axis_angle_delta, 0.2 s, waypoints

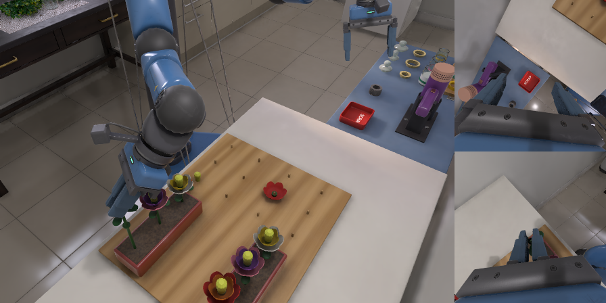R 433 -662 204, -31 -53 -79, -86 51 0, 13. L 632 42 253, 29 -10 -95, -89 -40 -23, 94. Base. Camera 807 -846 711, -41 58 -71, 81 58 0

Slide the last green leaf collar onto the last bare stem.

right position: 0.1 -0.1 -0.7; gripper: 1.0
left position: 0.0 0.0 0.0
base: 0.0 0.0 0.0
